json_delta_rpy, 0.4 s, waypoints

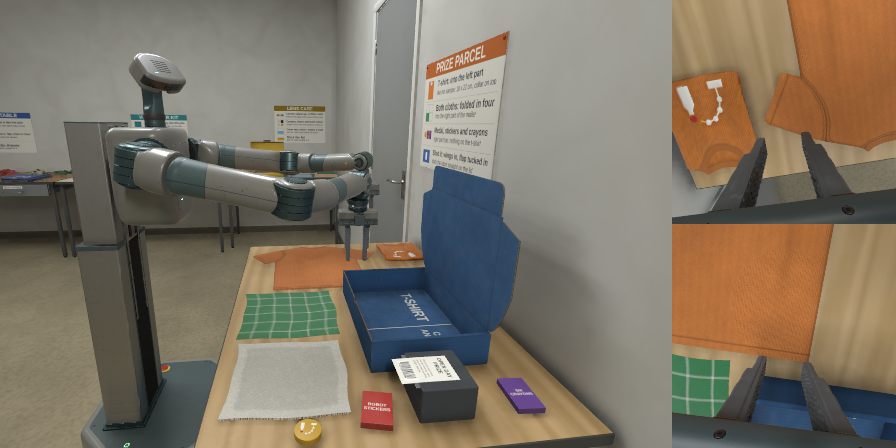R 698 -104 864, -1 0 -100, 100 0 -1, 46. L 791 214 905, 6 6 -100, -100 7 -6, 46. Base. Camera 463 -1284 1302, 13 96 -26, 99 -13 1

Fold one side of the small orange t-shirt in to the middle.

{"right": {"position": {"x": 20.5, "y": 2.3, "z": -55.0}, "rotation": {"roll": 0.3, "pitch": -0.2, "yaw": 0.3}, "grip": 0.28}, "left": {"position": {"x": 9.9, "y": -1.3, "z": -80.0}, "rotation": {"roll": -1.4, "pitch": 1.5, "yaw": 1.7}, "grip": 0.29}, "base": {"forward": 0.3, "left": -0.2, "turn_left": 0.0}}
